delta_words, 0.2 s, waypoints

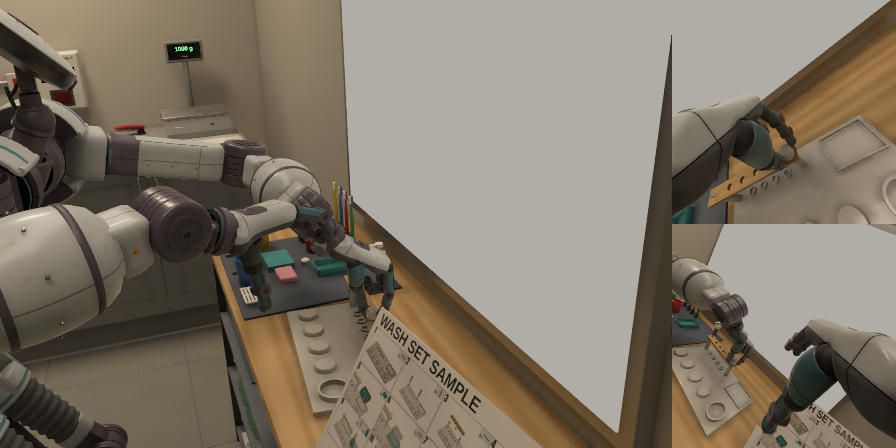R -88 413 887, 34 88 32, 65 -47 60, 119, tips 21 -14 152, 30 130 154, 6 130 155. L 40 646 1170, 1 100 0, -98 1 -20, 0, tips 3 -45 153, 41 -73 155, 9 -55 87. Base. Camera 762, -2 36 93, 100 5 0

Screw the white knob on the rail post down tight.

R up 1 tipaway 0t500500500i500500500m500500500 L up 1 open 9t507508500i494492500m500500499 B500500500
